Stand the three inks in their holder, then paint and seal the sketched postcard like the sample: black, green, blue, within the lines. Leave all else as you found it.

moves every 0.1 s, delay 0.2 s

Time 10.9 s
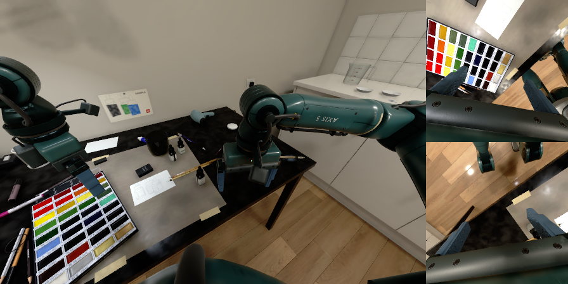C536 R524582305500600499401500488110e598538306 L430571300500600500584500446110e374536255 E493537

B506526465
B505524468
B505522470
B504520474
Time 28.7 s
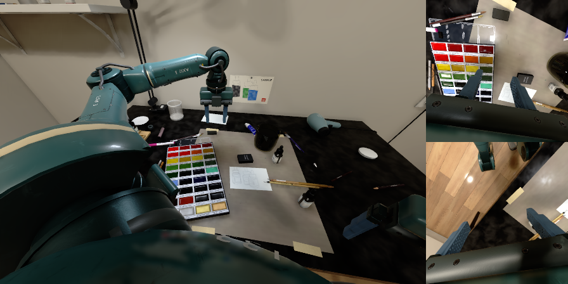C541 R579581260500600499430500571110e625536202 L513581367500600500600500501055e442538344 E546541

L561506483500498500500
L562507483500498499500
L562508483500498499500
L562511484500498500500
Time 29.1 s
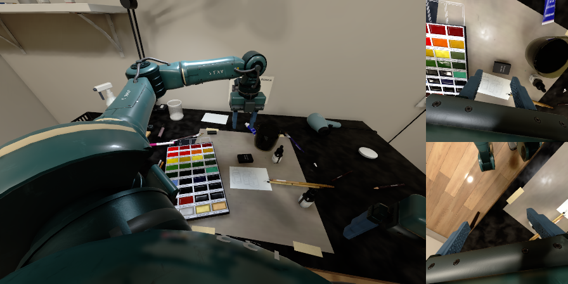C541 R579581260500600499430500571110e625536202 L539583360500600500600500505055e464536349 E546541

L560513484500497500500
L553517485
L545520488500498499500
L531519492
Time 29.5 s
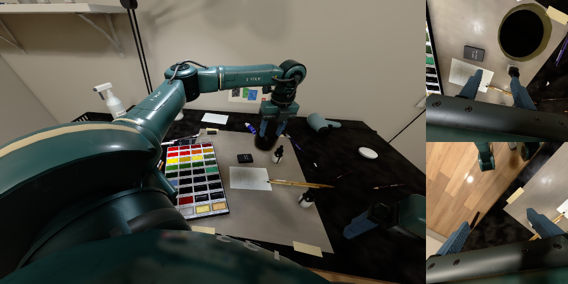C541 R579581260500600499430500571110e625536202 L563589353499600499600501508055e488538346 E546541

L517516496
L507509499
hold
hold
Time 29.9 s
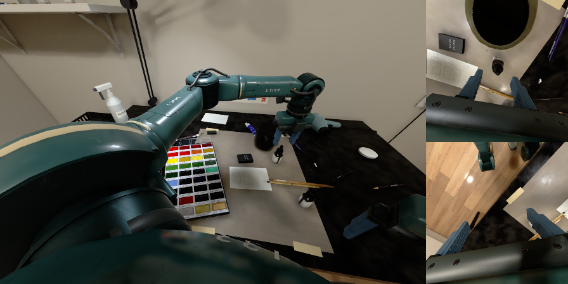C541 R579581260500600499430500571110e625536202 L572595351500600499600500509055e497540344 E546541

hold
L499506501
L499514502500499500500
L499527502
L499535501501498500500
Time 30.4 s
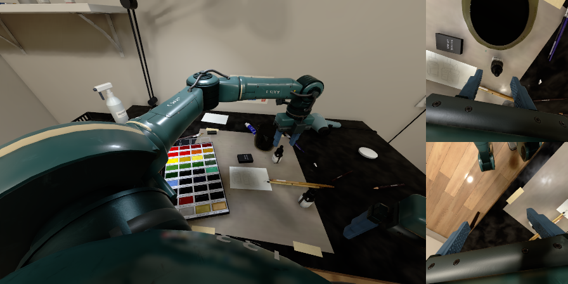C541 R579581260500600499430500571110e625536202 L572598351500600499600500510055e497542343 E546541

L500533500
L500525500500499500500
L500517500
L500513500
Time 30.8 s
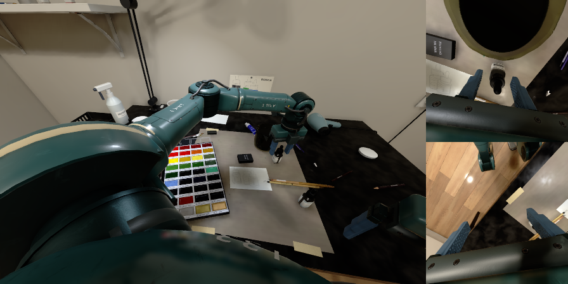C541 R579581260500600499430500571110e625536202 L572610352500600500599500512055e497548343 E546541

L500507500
hold
hold
L500500501500500500460
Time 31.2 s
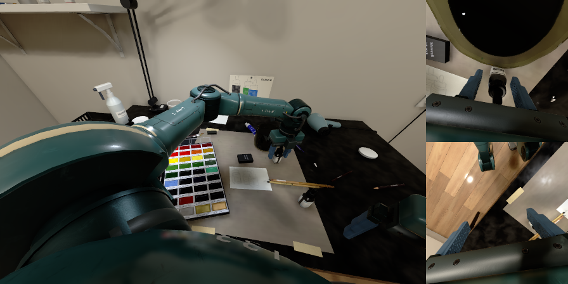C541 R579581260500600499430500571110e625536202 L572614351500600500599500512055e498549343 E546541

L500500501500500500460
L500500500500500500460
L500500499500500500460
L500500500500500500467
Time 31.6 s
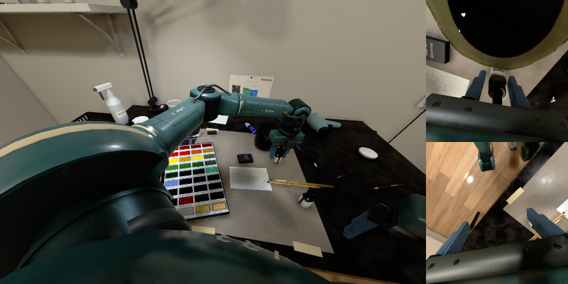C541 R579581260500600499430500571110e625536202 L572614352500600500599500512038e498549343 E546541

hold
hold
hold
L500493500
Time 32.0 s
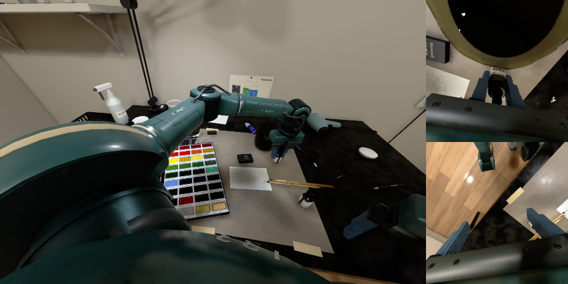C541 R579581260500600499430500571110e625536202 L572614352500600500599500512029e498549343 E546541

L499484499
L496469494500498500500
L490458489500496500500e488477506
Re500499500 L475453488500493500500e473474510
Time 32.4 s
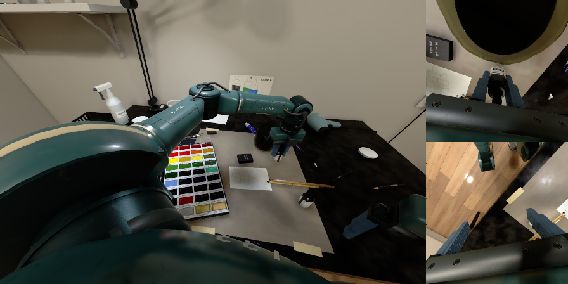C541 R579581260500600499430500571110e625536202 L571608351500600500599500513029e496547343 E546541

L460457490500491500500
L448466494499489500500
L442472498499489501500
L438479502499488501500
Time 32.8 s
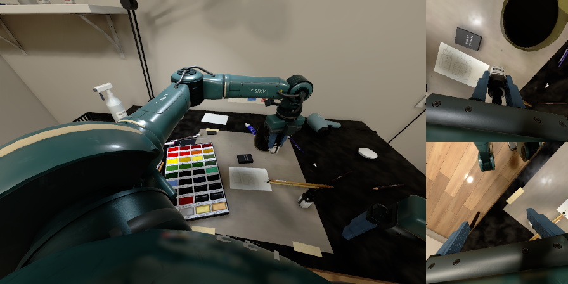C541 R579581260499600499430500571110e625537202 L560593347501600501597499522029e487540347 E546541

L437483504499488501500
L437486506499487501500
L436488508500487501500
L436490510500488500500
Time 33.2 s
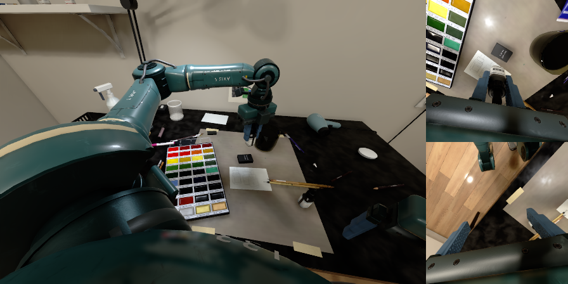C541 R579581260499600499430500571110e625537202 L531583348500600500591500541029e456537348 E546541

L436492511500488500500
L436494511500487501500
L437495512500487501500
L437496513499488500500
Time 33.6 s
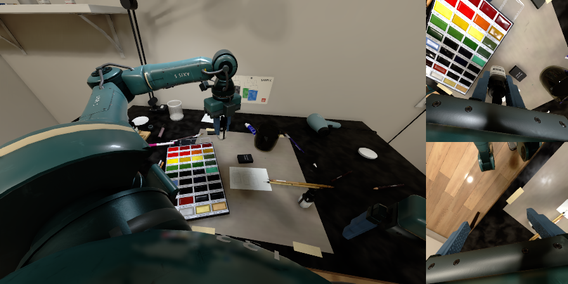C541 R579581260499600499430500571110e625537202 L505580352500600501582499557029e431539340 E546541

L436497514499488500500
L436498514500487501500
L437499514500487501500e466512464
L438500515500487501500e473514467
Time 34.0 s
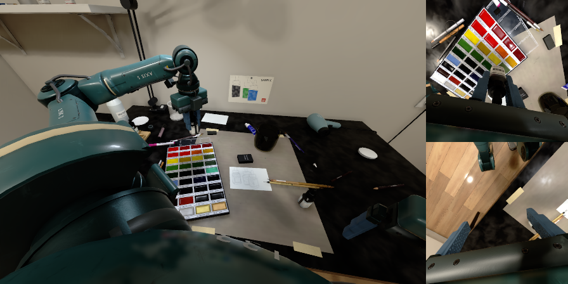C541 R579581260499600499430500571110e625537202 L482579356501600500573500569029e416541329 E546541

L437501516500487500500
L438502517500488500500e479502470
L437503517500488501500e481491471
L438503518500487501500e485485475
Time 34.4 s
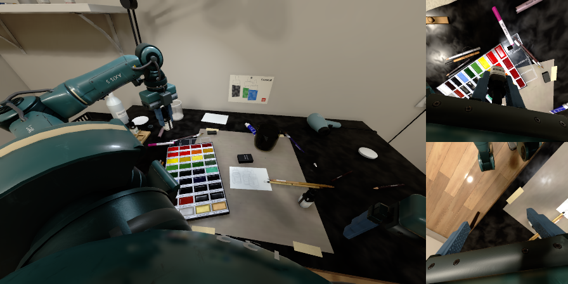C541 R579581260500600499430500571110e625536202 L456578362501600500559500581029e404546315 E546541

L438504520501487501500e489488480
L439507521501488501500
L440509521501488500500
L440511522500487500500
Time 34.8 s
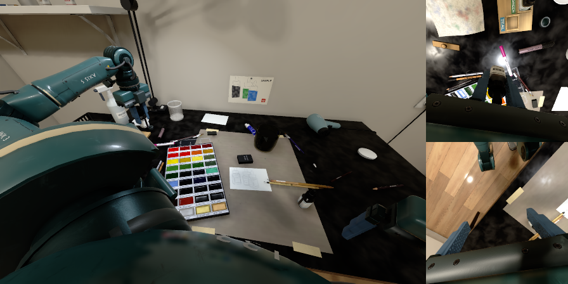C541 R579582260499600499430500571110e625537202 L430581370501600500543500590029e398543304 E546541

L441513524500487500500e504501509
L445517527500488501500e508503516
L449521529501489501500
L460527530501490501500
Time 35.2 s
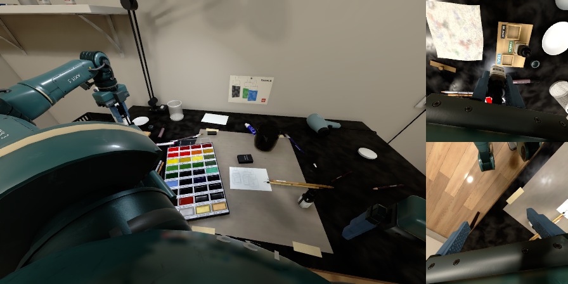C541 R579581260500600499430500571110e625536202 L403586380502600499524500597029e399541306 E546541

L472532528501492501500
L487529519500496501500
L496521508
L501511502
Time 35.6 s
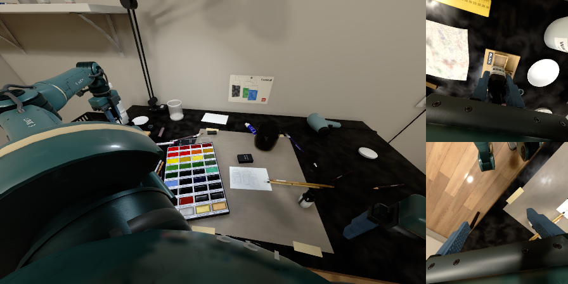C541 R579581260500600499430500571110e625536202 L390597389501600500513500599029e404542314 E546541

hold
hold
hold
hold
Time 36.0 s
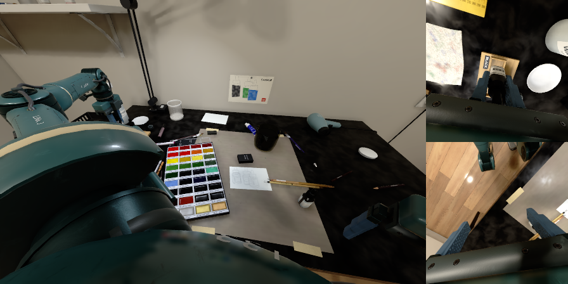C541 R579581260500600499430500571110e625536202 L390601390501600500513500599029e405542317 E546541

hold
hold
L501500501
hold
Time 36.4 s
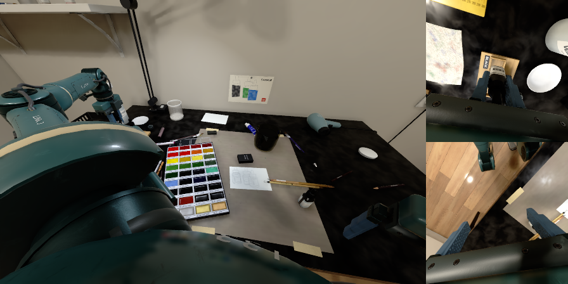C541 R579581260500600499430500571110e625536202 L390601390501600500513500599029e405542317 E546541

hold
hold
L499505499
L499510498500499500500
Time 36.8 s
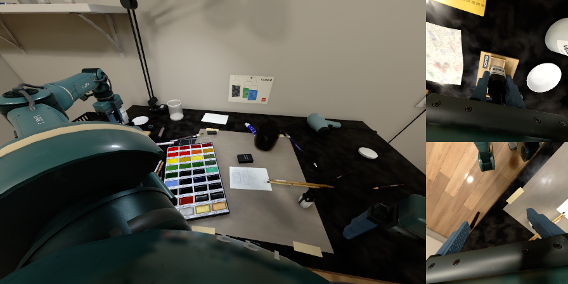C541 R579581260500600499430500571110e625536202 L390601391501600500513500599029e406542317 E546541

L499515498
L500517499
L500517500
L500514500
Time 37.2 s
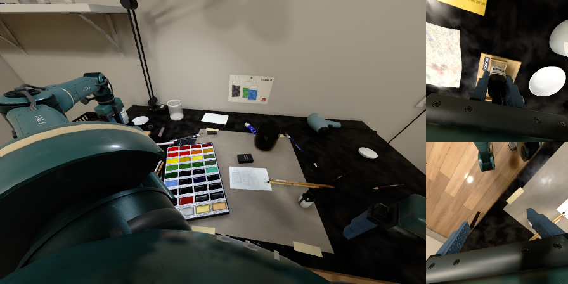C541 R579581260500600499430500571110e625536202 L390606390501600500512500599029e405542317 E546541

L500511500
L500509500
L500506500
hold
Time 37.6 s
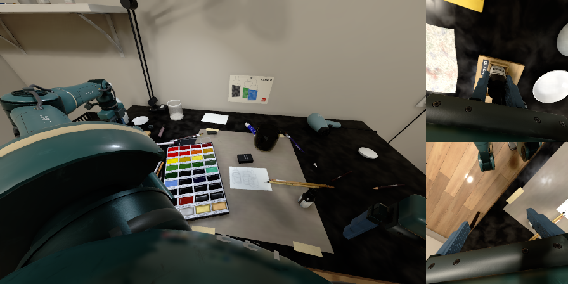C541 R579581260500600499430500571110e625536202 L390612390501600500513500599029e406543318 E546541

hold
hold
hold
L499500500500500500513
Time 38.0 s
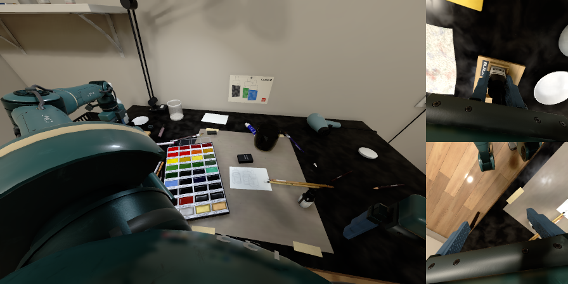C541 R579581260500600499430500571110e625536202 L390612390501600500512500599029e406543318 E546541

hold
hold
hold
L501496500
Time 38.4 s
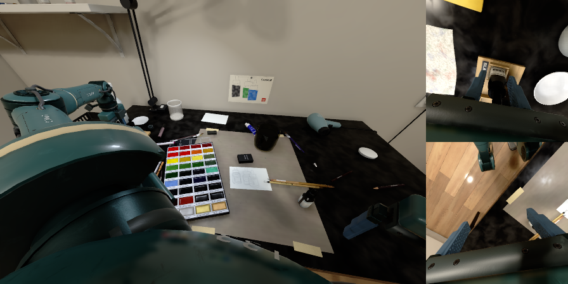C541 R579581260500600499430500571110e625536202 L390612390501600500512500599042e406543318 E546541

L501489500
L500476500
L500460500e496498495
L506451497500503500513e494499492
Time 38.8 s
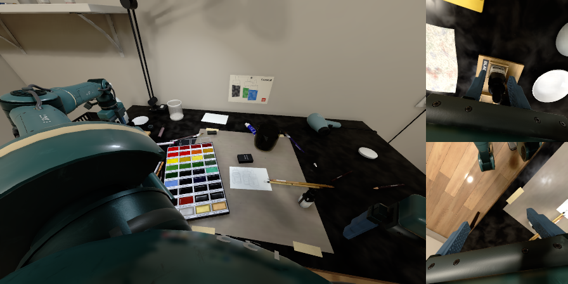C541 R579581260500600499430500571110e625536202 L390609390501600500512500599042e406543318 E546541

L517449492500508500500
L532459485500515500500
L547473478500521500500
L556485473500525500500e487501478
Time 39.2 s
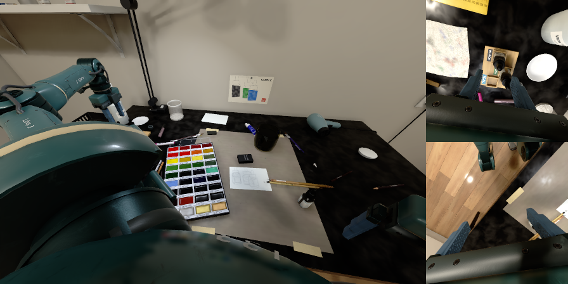C541 R579581260500600499430500571110e625537202 L394590388501600500520500598055e403542314 E546541

L560490472499527500500e491504483
L562493472499528500500
L562495472499528499500
L561496471499527499500
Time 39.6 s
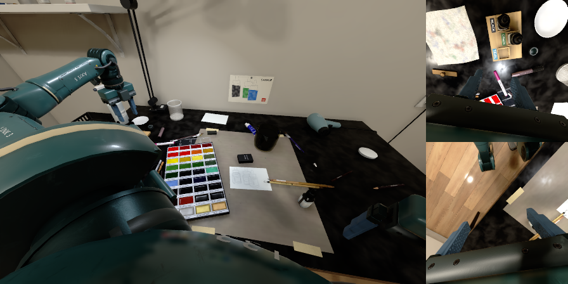C541 R579581260500600499430500571110e625536202 L417583378500600501552500585055e399542306 E546541

L561497471499527499500e502501505
L561498471499527499500e506503512
L562499471499528499500e509503517
L561499472499527500500e513501522
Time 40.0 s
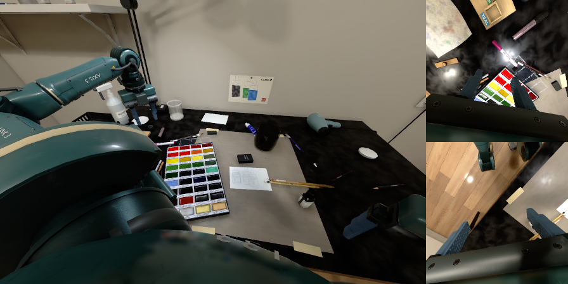C541 R579581260500600499430500571110e625536202 L442581367500600501581500559055e398541305 E546541

L562499471499528500500
L561499471499527500500
L560500472499527499500
L561501472500527499500
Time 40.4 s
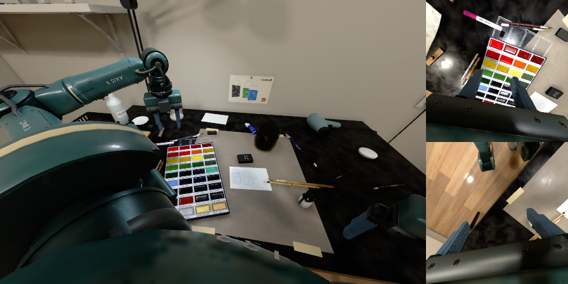C541 R579581260500600499430500571110e625536202 L469580354499600500598501519055e406542317 E546541

L561501472500527499500
L560501472499527500500
L559502472499527500500
Re500501500 L560503472500527499500e557497533
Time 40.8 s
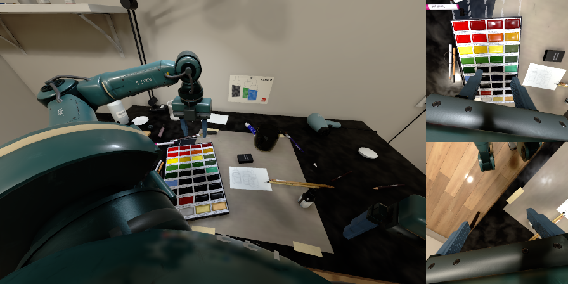C541 R579581260500600499430500571110e625536202 L491580344500600500599500486055e416541329 E546541

L559503473500526499500
L559502473500526499500
L560504472500527500500
L560505473500526500500
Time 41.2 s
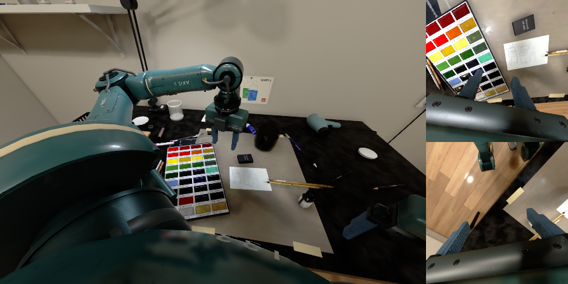C541 R579581260500600499430500571110e626537202 L516582333500600500586501449055e440541344 E546541

L560506473500526499500e567499504
L560506472499527499500
L559507473500527499500
L560509473500527500500
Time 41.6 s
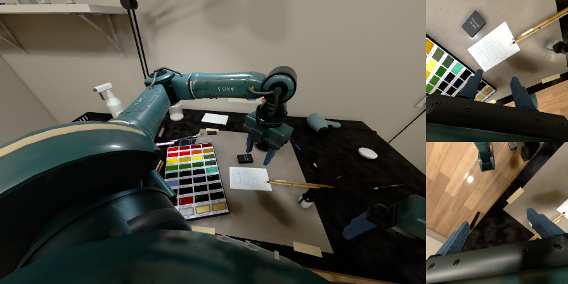C541 R579581260500600499430500571110e625537202 L544584320499600500557500418055e475541349 E546541

L559512474500526500500
L556515475500524499500
L550518477500522499500
L539519483500518499500
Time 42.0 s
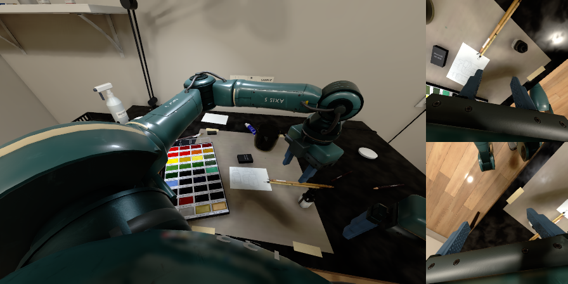C541 R579581260500600499430500571110e625537202 L565588310499600500527500404055e496542344 E546541

L525517490500512499500
L512512496500506499500
hold
hold
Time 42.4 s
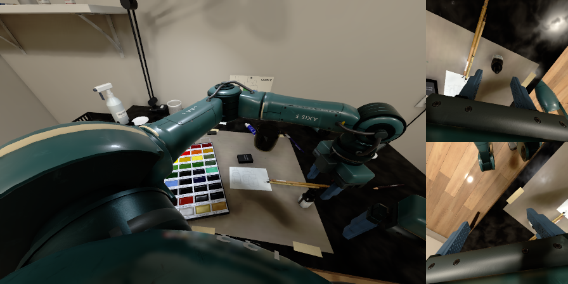C541 R579581260500600499430500571110e625537202 L580595304499600500504500400055e512546335 E546541

L500500501
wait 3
L499500500
hold
hold
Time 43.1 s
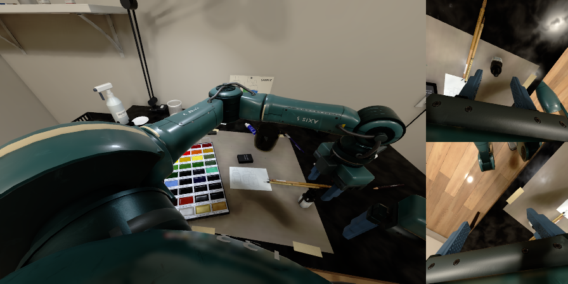C541 R579581260500600499430500571110e625537202 L580596304500600500504500400055e512546335 E546541

hold
L500507501
L500516502
L500529502
L500535501
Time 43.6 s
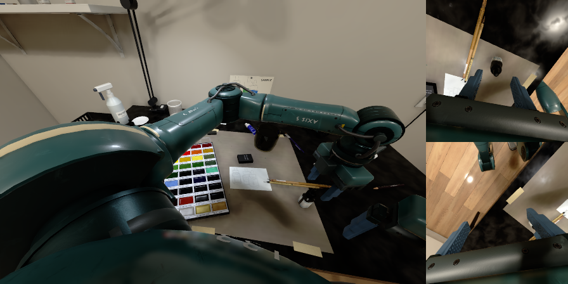C541 R579581260500600499430500571110e625537202 L580598304500600500504500400055e512547336 E546541

L500533500
L501524500
L500518500
L500513500
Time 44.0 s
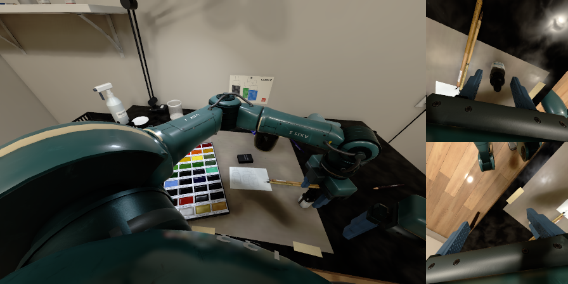C541 R579581260500600499430500571110e625537202 L580609304500600500504500400055e511553335 E546541

L500507500
L500502500
hold
L500500500500499500460
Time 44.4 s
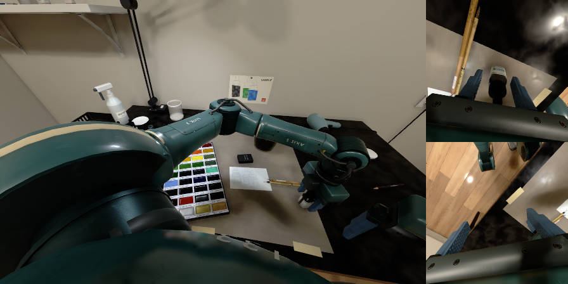C541 R579581260500600499430500571110e625537202 L580615304500600500504500400055e511555335 E546541

L500500500500499500460
L500500500500500500460
L500500500500500500460
L500500500500500500467
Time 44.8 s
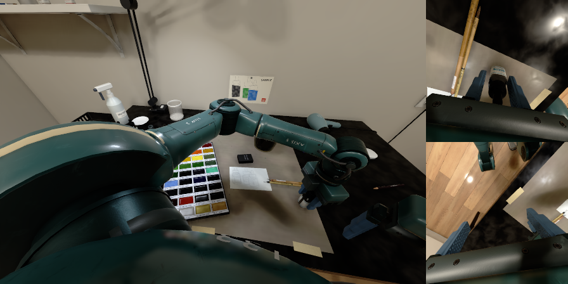C541 R579581260500600499430500571110e625537202 L580615305500600500505500400033e511556335 E546541

hold
hold
hold
L500492500
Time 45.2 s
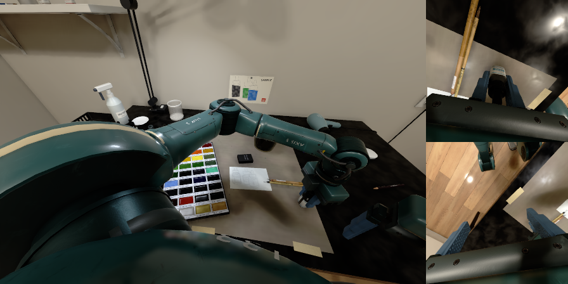C541 R579581260500600499430500571110e625537202 L580615305500600500505500400029e511556335 E546541

L497484501
L484477508500496500500
L467476516500492500500
L452480524500489500500
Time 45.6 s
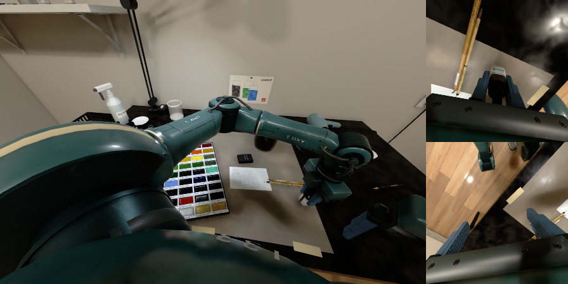C541 R579581260499600499430500571110e625537202 L577610306500600500507500400029e509553337 E546541

L443486528500487500500
L439490530500485501500
L440492529499485501500
L439494529499486501500e433491510
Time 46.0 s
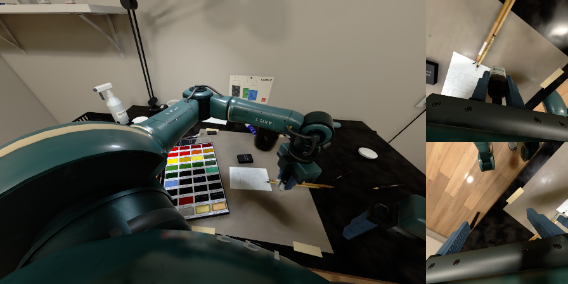C541 R579581260499600499430500571110e625537202 L556603316501600501524500403029e486550346 E546541

L438495530500486501500
L438494531500485500500
L440495530500485500500
L439496530500486501500
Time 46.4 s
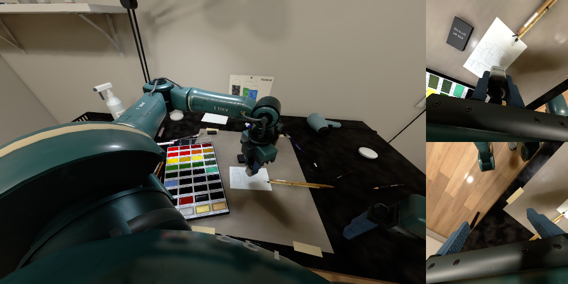C541 R579581260499600499430500571110e625537202 L534600327500600500541500409029e465547349 E546541

L440496530500486501500
L439496530500486501500
L440497529500485500500
L440497529500486500500
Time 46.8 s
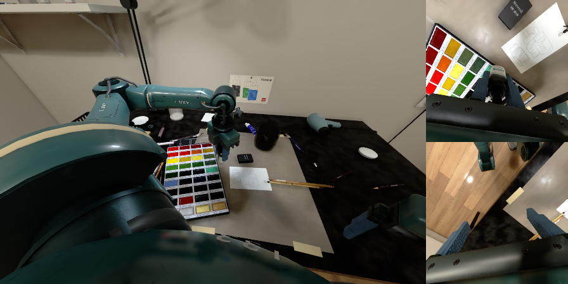C541 R579581260499600499430500571110e625537202 L505598341500600500561500421029e430544339 E546541

L439497530500486501500
L440497530500486501500
L440498530500485501500
L440498530500485500500e473498468
